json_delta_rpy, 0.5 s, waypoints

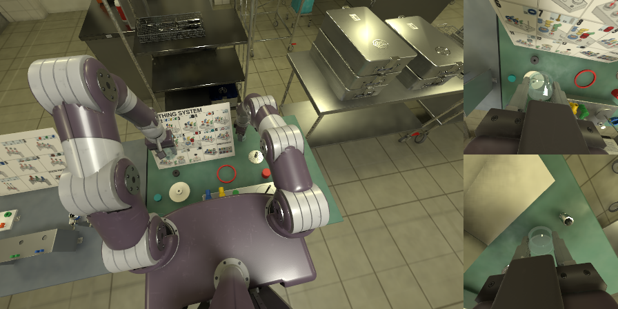R 565 -183 27, 1 0 -100, 86 -50 1, 45. L 416 181 224, 1 0 -100, 0 -100 0, 45. Base. Camera 7 -13 889, 46 -9 -88, -20 -98 0

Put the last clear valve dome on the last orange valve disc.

{"right": {"position": {"x": -60.8, "y": 9.9, "z": 80.0}, "rotation": {"roll": 0.5, "pitch": -0.1, "yaw": -26.8}, "grip": 0.39}, "left": {"position": {"x": -0.1, "y": 0.0, "z": 0.1}, "rotation": {"roll": 0.0, "pitch": -0.1, "yaw": 0.0}, "grip": 0.38}, "base": {"forward": 0.1, "left": 0.0, "turn_left": 0.0}}
